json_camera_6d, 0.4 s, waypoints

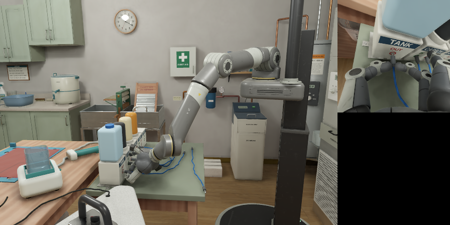R -176 269 1137, -66 50 55, 23 -56 79, 5, tips 0 -17 158, 30 95 176, 0 12 160, -30 96 176. Camera 1276, -2 -98 -21
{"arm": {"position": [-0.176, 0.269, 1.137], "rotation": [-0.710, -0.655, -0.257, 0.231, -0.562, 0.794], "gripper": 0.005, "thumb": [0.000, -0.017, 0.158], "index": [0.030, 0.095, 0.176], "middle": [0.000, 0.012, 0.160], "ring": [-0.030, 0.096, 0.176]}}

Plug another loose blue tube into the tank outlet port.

{"arm": {"position": [-0.181, 0.268, 1.139], "rotation": [-0.710, -0.662, -0.238, 0.258, -0.560, 0.788], "gripper": 0.000, "thumb": [0.000, -0.003, 0.150], "index": [0.030, 0.095, 0.176], "middle": [0.000, -0.010, 0.146], "ring": [-0.030, 0.095, 0.176]}}
